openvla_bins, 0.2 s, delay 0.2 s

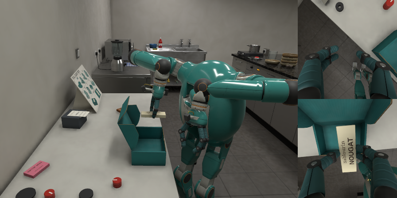R 25 69 1044, -17 92 35, -1 -36 93, 35, tips 0 -25 145, 12 26 147, -12 27 146. L 162 185 830, -20 98 7, -69 -19 70, 44, tips 0 31 145, 12 -29 147, -12 -30 146. Base. Camera 636, 2 -93 -36

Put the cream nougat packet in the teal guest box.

129 158 127 128 128 128 40 128 128 128 128 128 128 128 128 128 128 128 128 128 128 128 90 128 128 128 128 128 128 128 128 128 128 128 128
